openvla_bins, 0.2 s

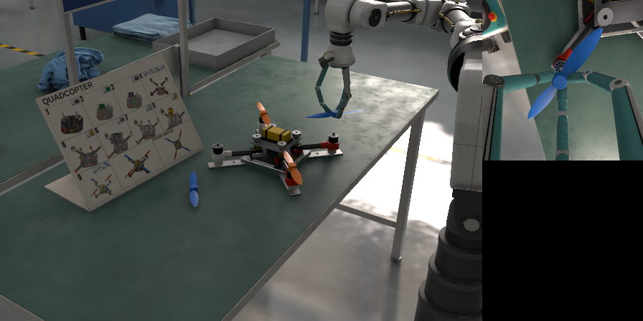R 267 -138 1642, 0 87 49, -33 -46 82, 15, tips 0 -20 199, 10 5 199, -9 5 199. Base. Camera 817, 0 -87 -49

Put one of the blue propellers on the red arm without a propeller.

128 132 132 128 133 130 0 128 128 128 128 128 128 128 128 128 128 128 128
